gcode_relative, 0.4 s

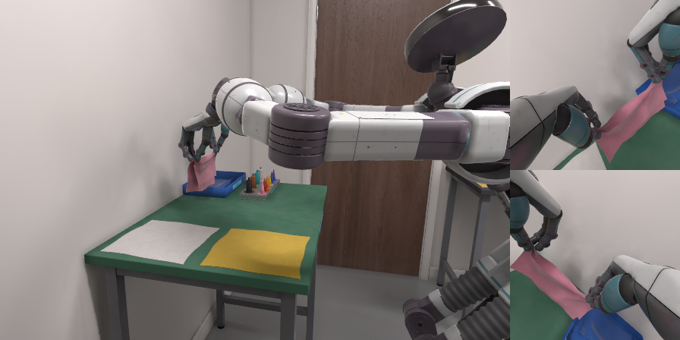R 909 -159 214, 12 1 -99, 98 19 12, 0, tips 20 56 153, 35 59 154, 4 62 155. L 908 43 213, 13 0 -99, -98 17 -13, 0, tips 23 -53 152, 30 -72 153, 6 -67 153. Base. Camera 428 1098 413, 24 -95 -21, -97 -25 0

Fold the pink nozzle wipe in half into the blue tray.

T1 G91 G1 X8.7 Y-0.8 Z1.4 A0.0 B-0.2 C0.0 S0.1
T2 G91 G1 X7.9 Y-0.6 Z0.7
